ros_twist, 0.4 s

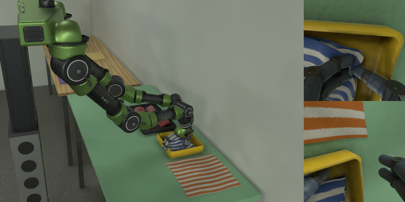R 593 -63 46, -50 -1 -87, -87 -3 50, 75, tips 0 -47 146, 12 45 147, -12 45 147. L 728 55 26, -3 -13 -99, 100 1 -4, 0, tips 0 5 143, 12 -9 145, -12 -7 146. Base. Camera -41 -1378 1014, 33 84 -43, 94 -35 3

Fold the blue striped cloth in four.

right_twist: {linear: {x: -0.002, y: 0.010, z: -0.003}, angular: {x: 0.00, y: 0.00, z: 0.00}}
right_gripper: {position: 0.076}
right_thumb: {thumb_x: 0.000, thumb_y: 0.000, thumb_z: 0.000}
right_index: {index_x: 0.000, index_y: 0.000, index_z: 0.000}
right_middle: {middle_x: 0.000, middle_y: 0.000, middle_z: 0.000}
left_twist: {linear: {x: -0.001, y: 0.000, z: 0.000}, angular: {x: 0.00, y: 0.00, z: 0.00}}
left_gripper: {position: 0.000}
left_thumb: {thumb_x: 0.000, thumb_y: 0.000, thumb_z: 0.000}
left_index: {index_x: 0.000, index_y: 0.000, index_z: 0.000}
left_middle: {middle_x: 0.000, middle_y: 0.000, middle_z: 0.000}
cmd_vel: {linear: {x: 0.000, y: 0.000}, angular: {z: 0.000}}
